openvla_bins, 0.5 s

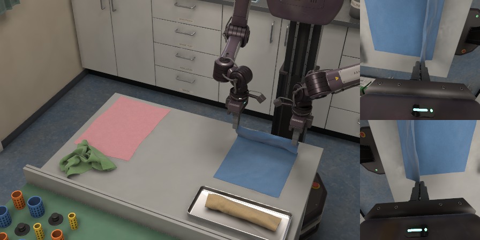R 214 20 1793, -2 84 54, -42 48 -77, 1. L 423 77 1715, -4 84 54, 42 -48 77, 2. Base. Camera 2069, -1 -78 -62

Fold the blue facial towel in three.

118 161 124 160 136 116 2 117 161 124 161 137 116 0 128 128 128
